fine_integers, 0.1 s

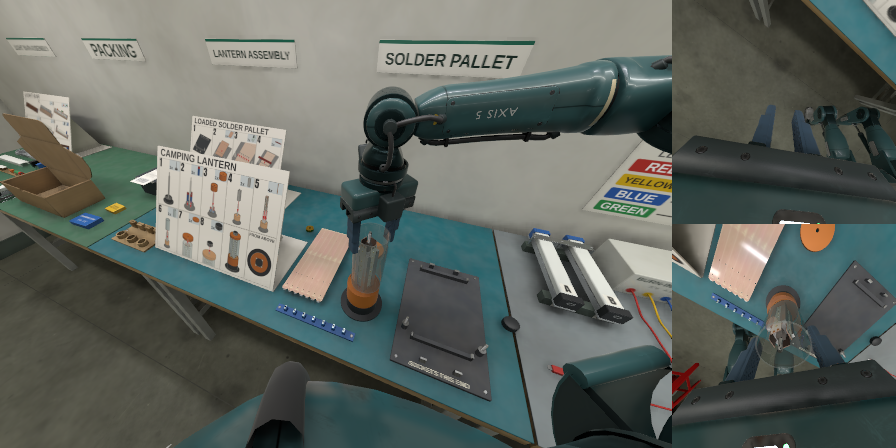R 393 -133 991, -1 1 -100, 23 -97 -1, 65. L 332 460 996, 17 -4 -98, -17 -98 1, 25. Base. Camera 113 -15 1279, 75 -14 -64, -18 -98 0
39261,-13289,99139,-31096,-3694,144,6456,33176,45987,99565,30946,-2713,2694,2463,0,0,0

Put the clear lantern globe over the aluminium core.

39417,-13103,98838,-31126,-3695,446,6131,33171,45989,99560,30946,-2713,2692,2463,12,8,-1
